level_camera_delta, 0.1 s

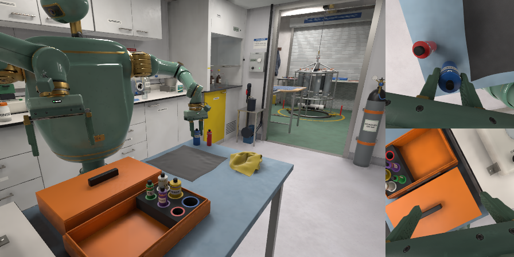R -315 193 494, 20 94 -27, -80 -1 -60, 110. L 20 333 1015, 5 99 -9, -89 1 -46, 36. Base. Camera 391, 0 29 96, 100 0 0

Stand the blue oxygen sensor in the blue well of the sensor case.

R500500500 L500488501500500500494 B500500500
